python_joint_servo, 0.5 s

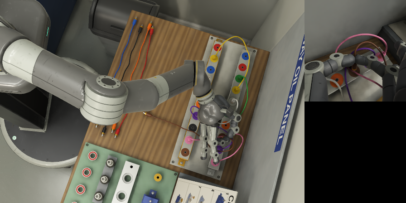R joints 29 74 42 89 73 -81 55, 792 -159 67, 55 -63 -55, -68 -72 14, 0, tips 0 -13 158, 30 94 177, 0 8 162, -30 102 174. Torso joints 871. Base. Camera 543 -364 1408, -2 23 -97, 99 10 0
arm.servo_j([0.501, 1.292, 0.738, 1.562, 1.276, -1.418, 0.954])
arm.gripper.move(0.000)
arm.move_thumb(0.000, -0.013, 0.158)
arm.move_index(0.030, 0.094, 0.177)
arm.move_middle(0.000, 0.008, 0.162)
arm.move_ring(-0.030, 0.102, 0.174)
torso.move(0.871)
base.move(0.000, 0.000, 0.000)

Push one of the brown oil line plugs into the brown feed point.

arm.servo_j([0.503, 1.270, 0.733, 1.618, 1.288, -1.443, 0.998])
arm.move_thumb(0.000, -0.004, 0.154)
arm.move_index(0.030, 0.094, 0.176)
arm.move_middle(0.000, -0.008, 0.151)
arm.move_ring(-0.030, 0.108, 0.170)
